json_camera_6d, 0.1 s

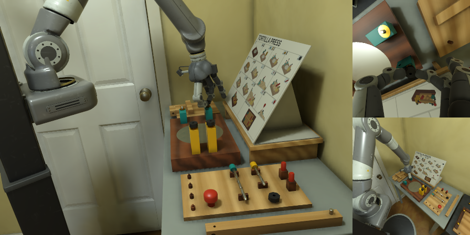R 125 -56 1080, 23 90 37, 49 -43 76, 20, tips 0 -24 157, 30 95 176, 0 19 160, -30 95 176. Base. Camera 461, -11 -93 -36
{"arm": {"position": [0.125, -0.056, 1.080], "rotation": [-0.840, -0.002, 0.542, 0.489, -0.434, 0.756], "gripper": 0.020, "thumb": [0.000, -0.024, 0.157], "index": [0.030, 0.095, 0.176], "middle": [0.000, 0.019, 0.160], "ring": [-0.030, 0.095, 0.176]}, "base": [0.000, 0.000, 0.000]}

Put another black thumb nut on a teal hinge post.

{"arm": {"position": [0.126, -0.055, 1.080], "rotation": [-0.827, -0.011, 0.563, 0.512, -0.429, 0.744], "gripper": 0.005, "thumb": [0.000, -0.019, 0.155], "index": [0.030, 0.095, 0.176], "middle": [0.000, 0.009, 0.156], "ring": [-0.030, 0.095, 0.176]}, "base": [0.000, 0.000, 0.000]}
